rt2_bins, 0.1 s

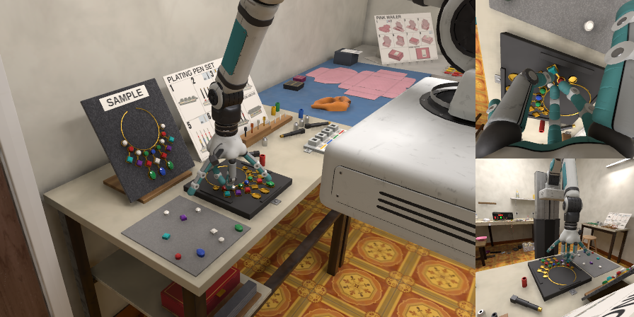R 618 -144 801, 0 0 -100, 86 -51 0, 12, tips 0 -14 146, 109 -35 133, 9 12 147, -8 11 148, -108 -35 134. Base. Camera -2 551 1371, 57 -68 -47, -77 -64 0

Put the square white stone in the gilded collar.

0 120 144 127 128 128 119 208 128 128 128 128 128 128 128 128 128 127 130 128 128 128 128 128 128 128
